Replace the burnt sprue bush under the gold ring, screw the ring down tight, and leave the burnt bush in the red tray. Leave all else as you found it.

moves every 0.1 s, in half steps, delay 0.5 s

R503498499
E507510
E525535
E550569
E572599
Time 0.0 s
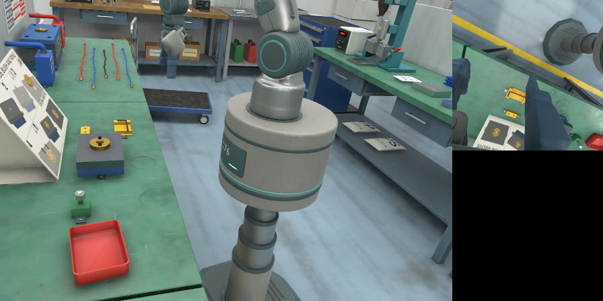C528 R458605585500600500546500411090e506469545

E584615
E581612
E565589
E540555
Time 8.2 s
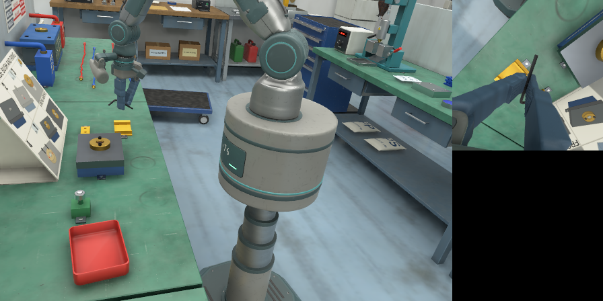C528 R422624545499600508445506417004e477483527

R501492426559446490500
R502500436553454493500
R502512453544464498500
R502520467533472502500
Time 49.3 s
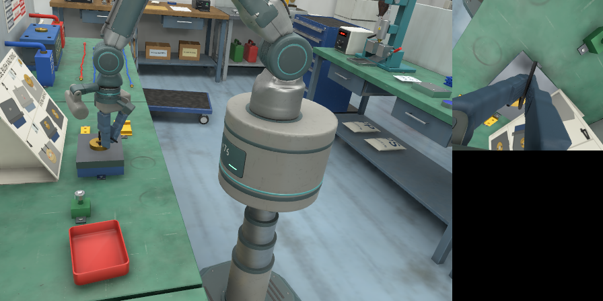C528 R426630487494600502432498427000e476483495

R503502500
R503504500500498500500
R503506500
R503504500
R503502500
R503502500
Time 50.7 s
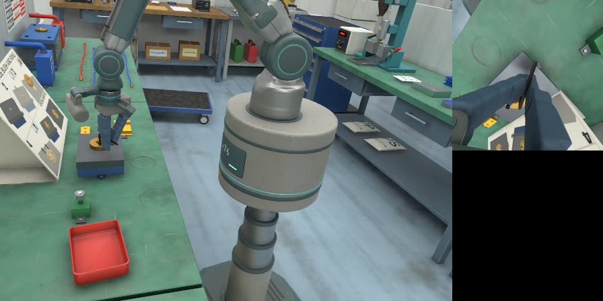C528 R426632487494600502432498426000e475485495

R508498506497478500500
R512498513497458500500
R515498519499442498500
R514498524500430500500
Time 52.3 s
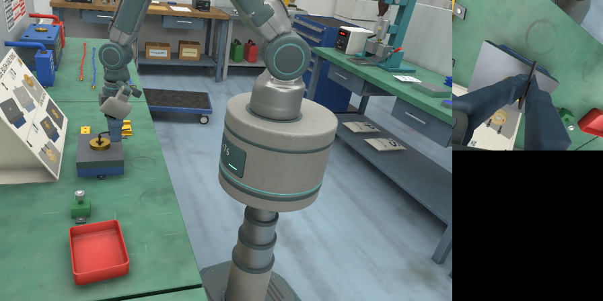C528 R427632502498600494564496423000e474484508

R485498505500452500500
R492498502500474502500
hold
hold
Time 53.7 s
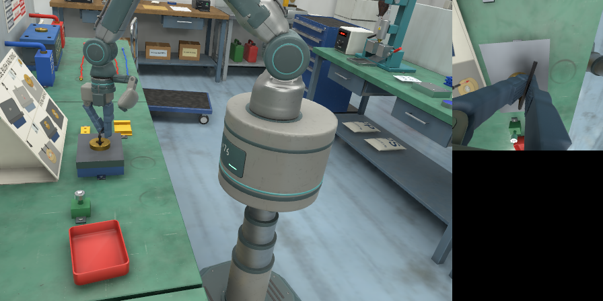C528 R420632506503600494600497492000e470488510

R481470544500514500500
R468480575500526500500
R457496602500534500500
R451514615500540500500
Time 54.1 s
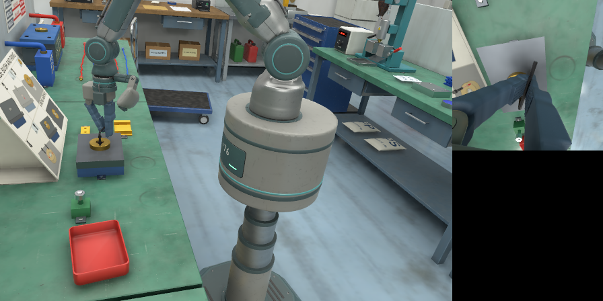C528 R421631506503600494599496486000e472486510

R450526616501540502500
R452536609503538503500
R457538598503534501500
R464540583503530501500
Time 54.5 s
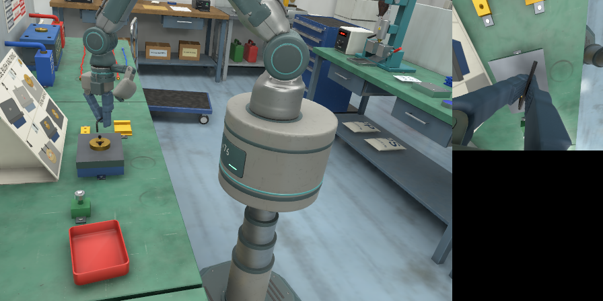C528 R416626518502600494596496472000e471487519

R471538570501526502500
R478536556502520503500
R481534545503516503500
R486530532501512501500
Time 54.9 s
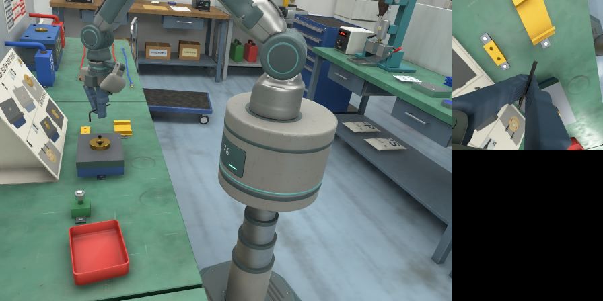C528 R405632541501600493585496447000e465498532

R491526522501508501500
R496518516501506501500
R499510510
R499502504
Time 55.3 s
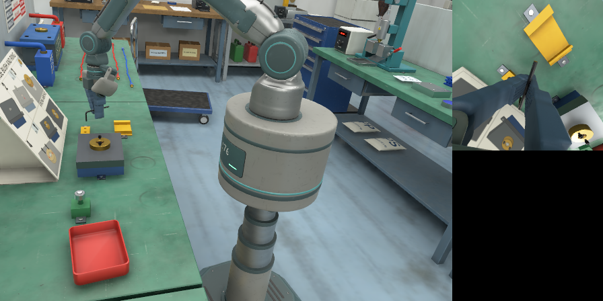C528 R399640555500600494575496433000e461508539

hold
hold
hold
hold
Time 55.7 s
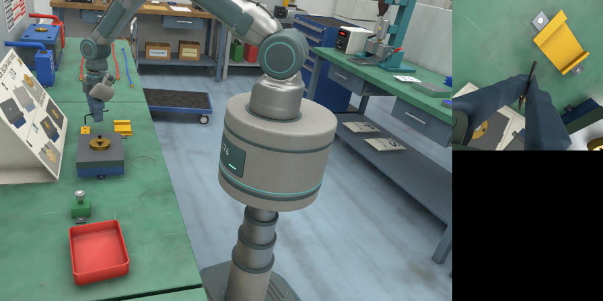C528 R397646560499600494570497429000e459513542

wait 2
R503502500
R503508500501500501500
R503514500
R501516499500502503500
R501514499
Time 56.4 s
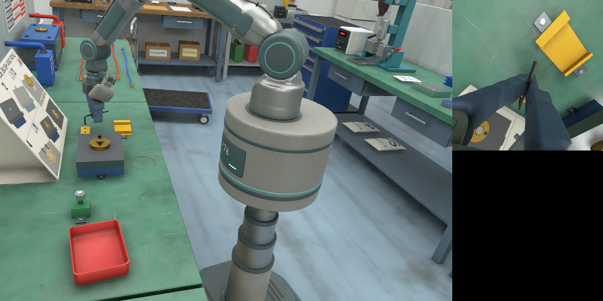C528 R396646560499600494570497429000e459513542

R501512501
R503510500
R503508500
hold
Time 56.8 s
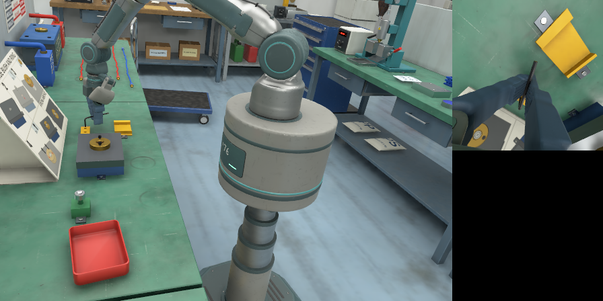C528 R396649560498600495570498429000e459515542

hold
hold
R501498499501500501510
R501498499500500500503
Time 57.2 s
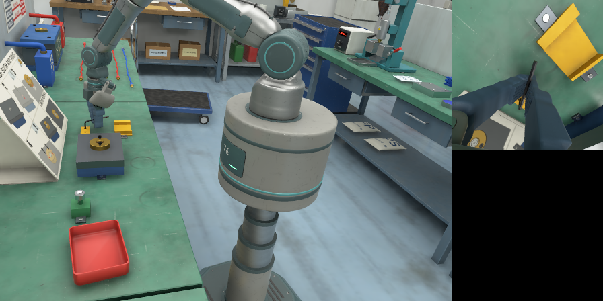C528 R396652561497600495570498428000e458517542

hold
R503496500
hold
hold
hold
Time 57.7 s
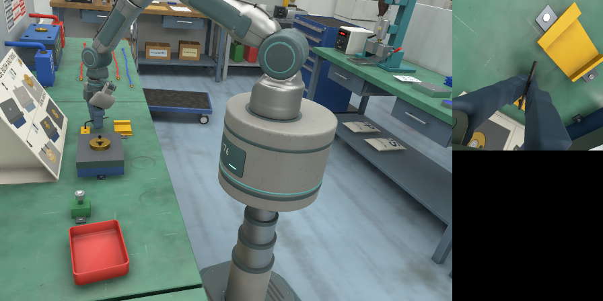C528 R396652561497600495570498428000e458517542

hold
hold
R504488498501500501506
R506478497
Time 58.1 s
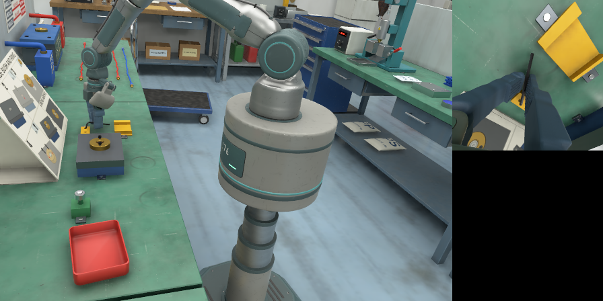C528 R396652561498600495570498428008e458517542

R505460494500498500500
R508448488500494500540
R516436471500484500540
R526434450501474499540
R539436425501460499519
R549444403503448497500
R558452392502442496500
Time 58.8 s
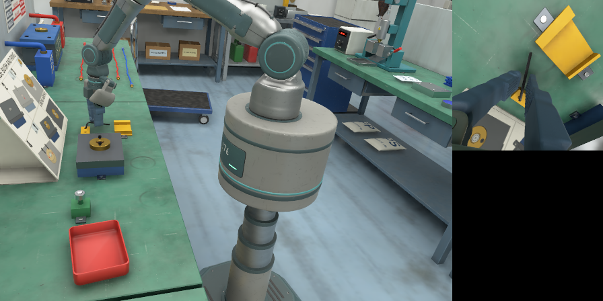C528 R396647560497600495570498429019e460512541

R558462388502440496500
R557472392501440497500
R555478396501442497500
R548486406502448498500
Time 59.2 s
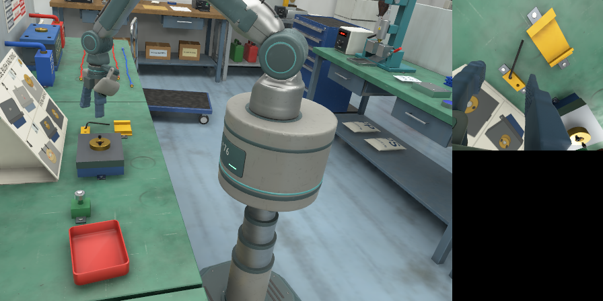C528 R401636551498600496582499442072e464501535

R544492417502454498500
R537500432500462498500
R532504444500470498500
R524508457500476498500
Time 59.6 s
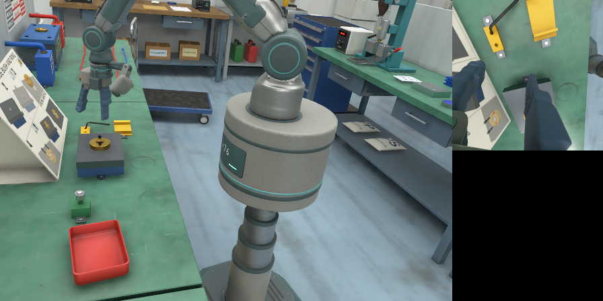C528 R412629528501600498598499481072e470489521

R519510465498482498500
R513508476498488498500
R510506486500494500500
R506502493
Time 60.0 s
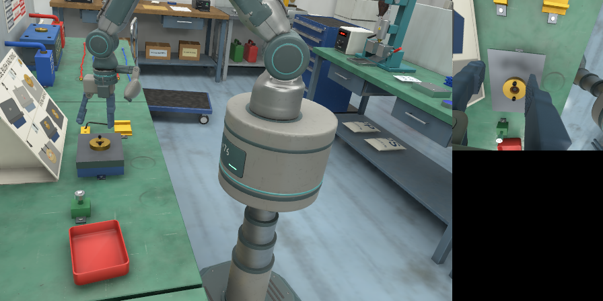C528 R422627510502600500599498517072e474484509

hold
hold
hold
hold
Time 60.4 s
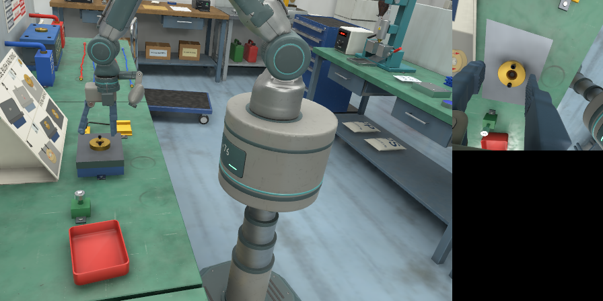C528 R425630503504600501596496529072e473485506

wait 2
R502504499500498500500
R502514499
R501526498
R501530498
R501526498
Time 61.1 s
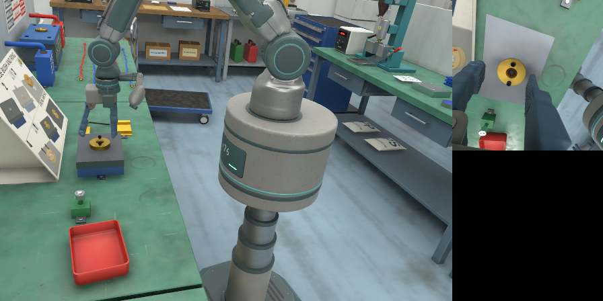C528 R425630503503600501596497529072e473485505

R499518498
R499508498
R501502498
hold
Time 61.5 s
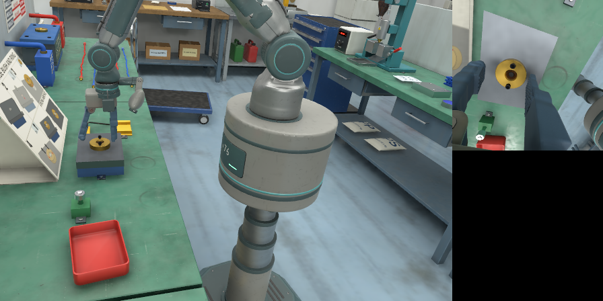C528 R425635503504600501595496530072e470488505

R500498500500500500460
R500498500500500500460
R501498498500500500460
R502498499
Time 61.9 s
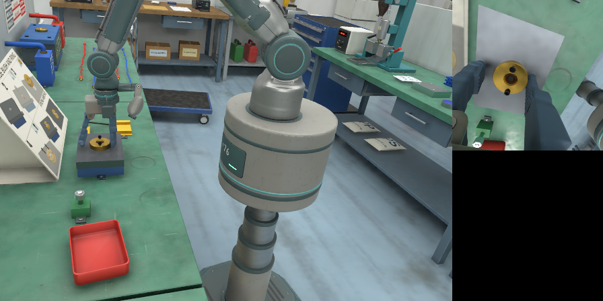C528 R424638502503600501595497530072e468491505

hold
hold
R502496499499500502460
R502496499499500502490
R502496499500500500490
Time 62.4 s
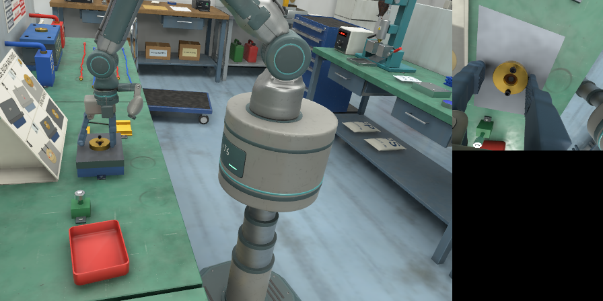C528 R424638502504600501595496530072e468491505

R502496501500500500490
hold
hold
hold
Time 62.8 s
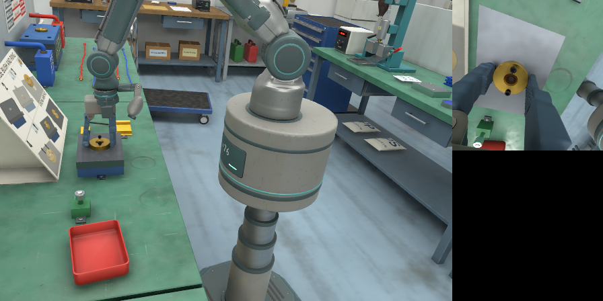C528 R424638502503600501595497530059e468491505

hold
hold
R502490499
R502482499
R502472501
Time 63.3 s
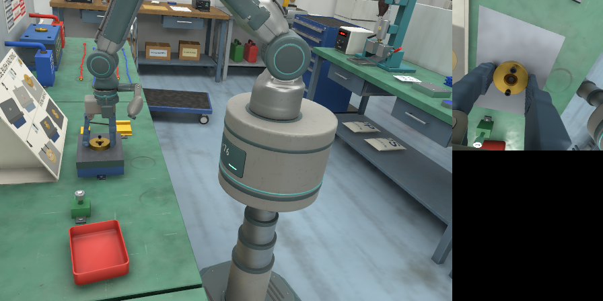C528 R424638502503600501595496530059e468491505

R501468504
R497470518
R493480531
R487492546
R484500554
R488508549
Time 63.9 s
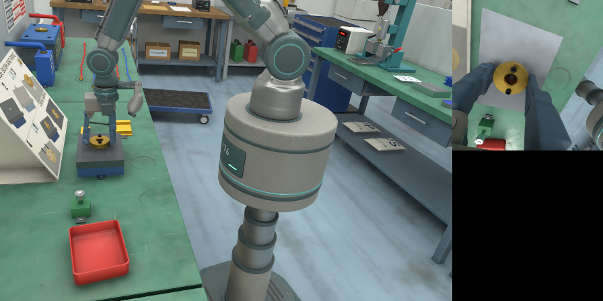C528 R424635503503600501595497530059e471488505

R492512535
R497518518
R501520504
R502516499
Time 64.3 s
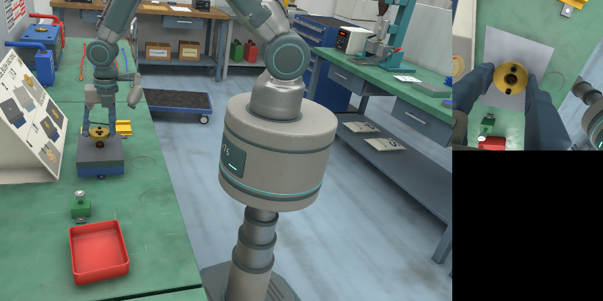C528 R421632510504600500595496530059e470488511

R501508498499500502510
R502502501500500500509
hold
hold
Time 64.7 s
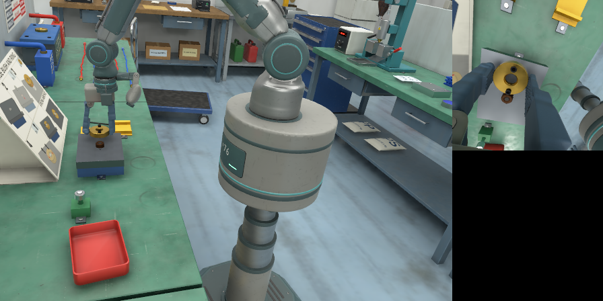C528 R420636516504600501595496530059e468491514

hold
hold
R507494491
R511490482
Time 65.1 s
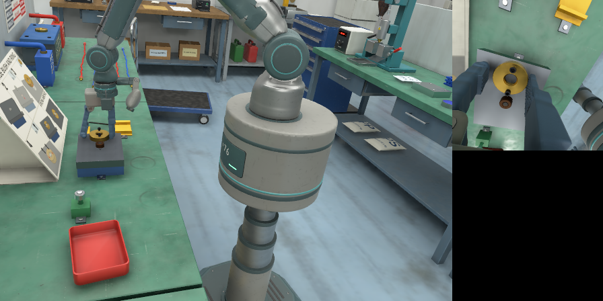C528 R419638516504600501595496530068e467492514

R516486467
R519488456501500498500
R519492449501500496500
R514496450502500494466
R501502461502500494500
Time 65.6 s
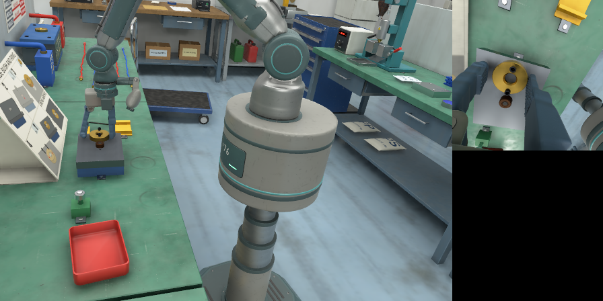C528 R420637515504600501595496530068e467492513

R491504473502500492462
R488506484502500492500
R494506492502500492500
R495504497501500494500
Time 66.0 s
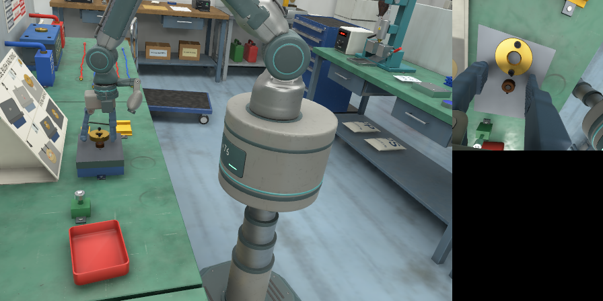C528 R423636505506600502595494530068e468490507

R497500497501500496500
hold
hold
R502496500500500500470
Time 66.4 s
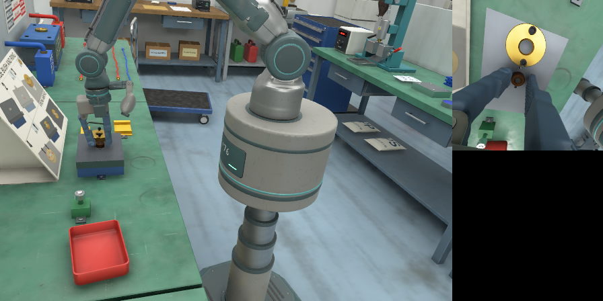C528 R421638501511599503595488529030e466494504

hold
hold
hold
hold
hold
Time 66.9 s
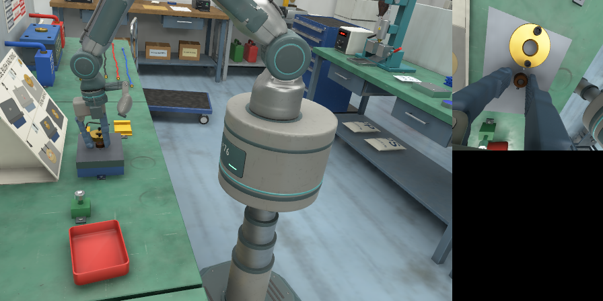C528 R420638501513599504595486529030e465495503

hold
hold
R502492499
R502484499
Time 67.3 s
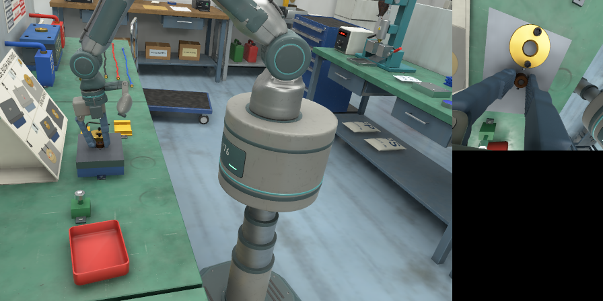C528 R420638501513599504595486529023e465495503

R502472499
R504460499
R502448499
R503440497
R509442481499498498500
R516448461495498497500
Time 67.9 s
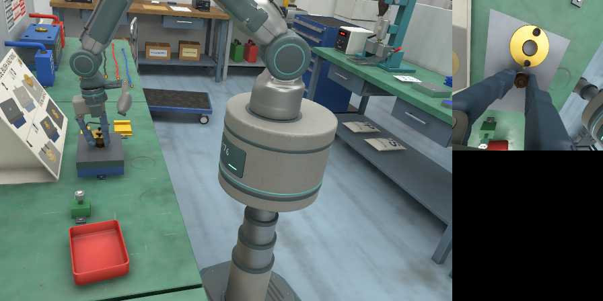C528 R420635501513599504595486529023e466494503

R524464428491496496500
R532478401489496495500
R540492380485494494500
R543496373483494494500
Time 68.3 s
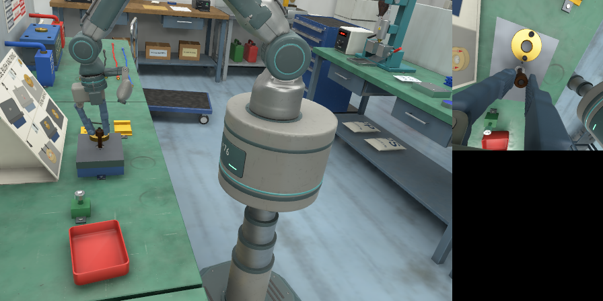C528 R420626501513599504595486529023e470489504

R543496369481494493500
R545496369481494495500
R544496369481494494500
R544498369483494495500
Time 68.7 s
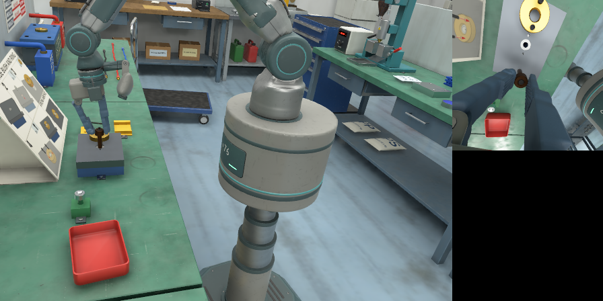C528 R426620481517599497593485534023e476484496

R543498369483494493500
R543500373483496493500
R540506381485496495500
R535512389489498496500
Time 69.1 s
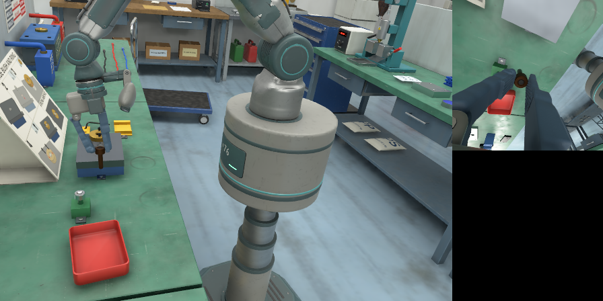C528 R435620455521597487591486540023e478484485

R532520401492498497500
R529524411
R529528419
R524526426497502501500
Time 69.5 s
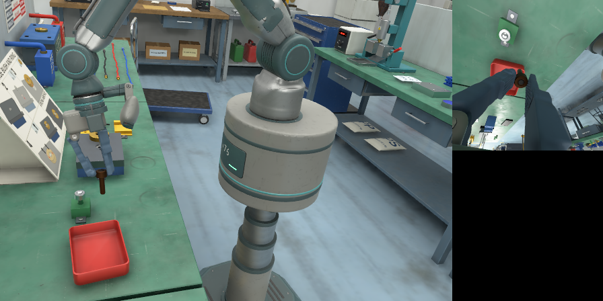C528 R443620429526594478588486545023e481487473

R518520443
R513512462
R506504483
hold
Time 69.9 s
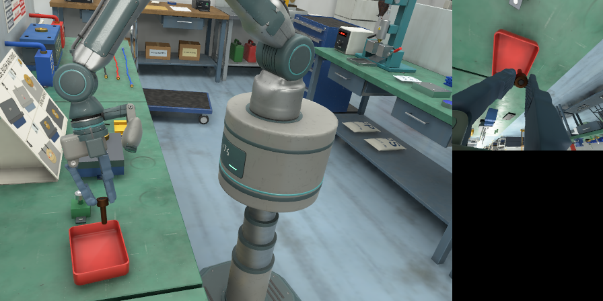C528 R449624411527593476588486546023e481492465

hold
hold
hold
hold
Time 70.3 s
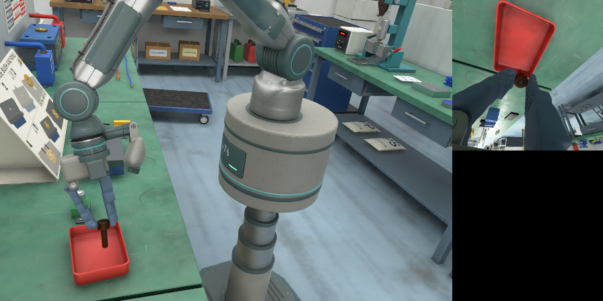C528 R452629400527593475588487546023e483497457

hold
hold
hold
R501496504
R500496506
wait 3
R500508500
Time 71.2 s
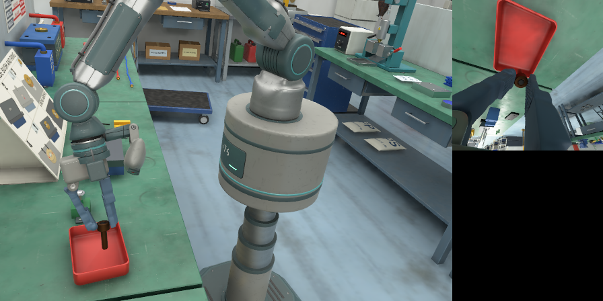C528 R452629400527593475588487546023e483497457

R500520500
R498536499
R496544499499502502500
R497544501
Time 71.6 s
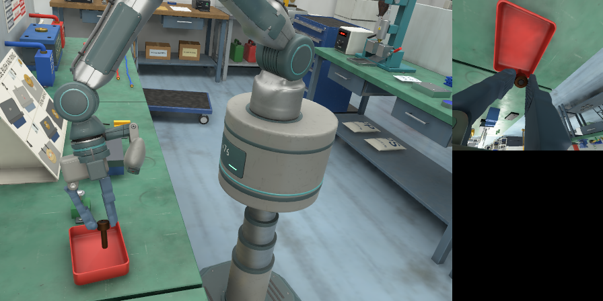C528 R452629401527593475588487546023e483497457

R496536505501502503500
R495524515507502505500
R491516525513502506500
R490516530518500508500
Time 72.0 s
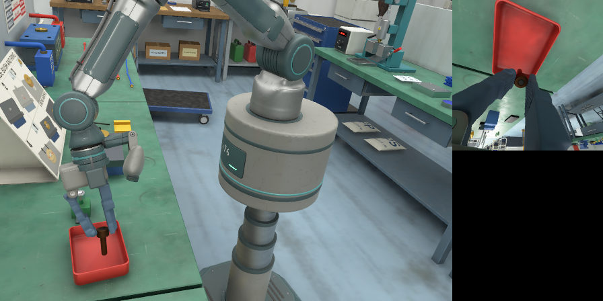C528 R451634400527593475588487546023e481500455

R489520532521500507500
R489524532523500508500
R489526530522500510500
R493528525522498510500
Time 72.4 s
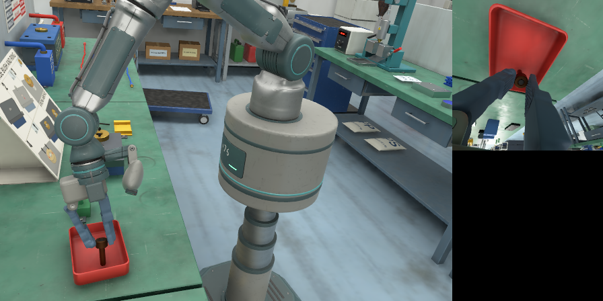C528 R450641401525594477589487544023e479505453

R495526520522498510500
R497522516518500509500
R498514512512500507510
R499508508
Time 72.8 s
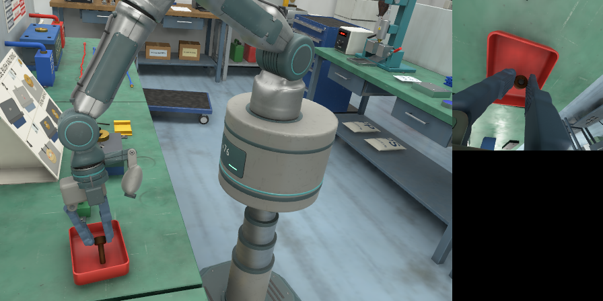C528 R447646408518598492590486541023e479508451

hold
hold
hold
hold
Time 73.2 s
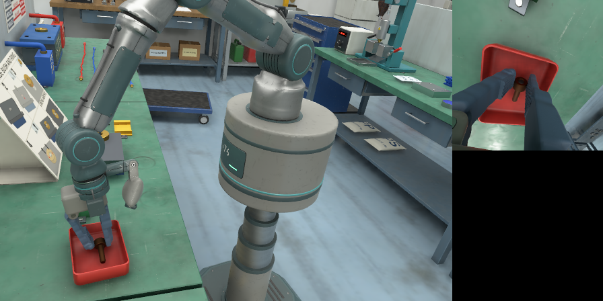C528 R446651411513599504591487540023e479511448

hold
R501496503502500501500
hold
hold
hold
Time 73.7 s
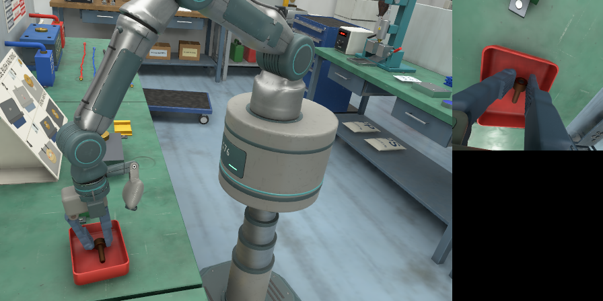C528 R446651411512599504591487540024e480511447

hold
R503488503
R503474503
R502454505
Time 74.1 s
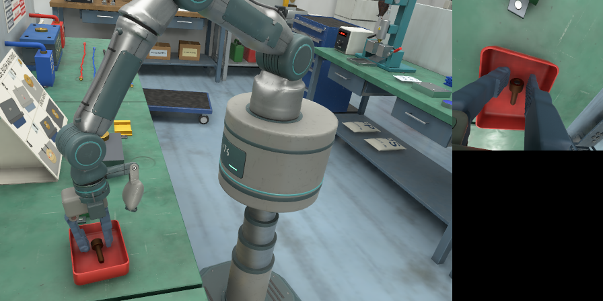C528 R446652411512599506591486540034e480512447

R499440508500500500503
R491434520500502500500
R483436534501504498500
R470444549501506498500
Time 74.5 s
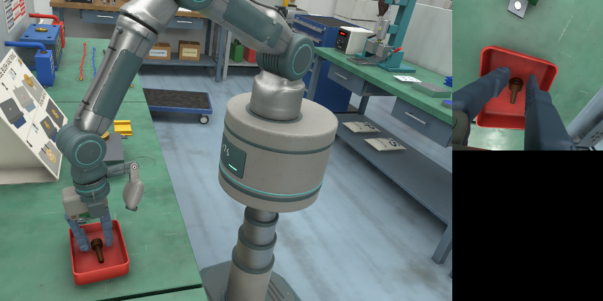C528 R446650411512599506591486540034e480510448

R462454561500506500500
R456468569500508500500
R456478570500508500500
R458490567501508498500
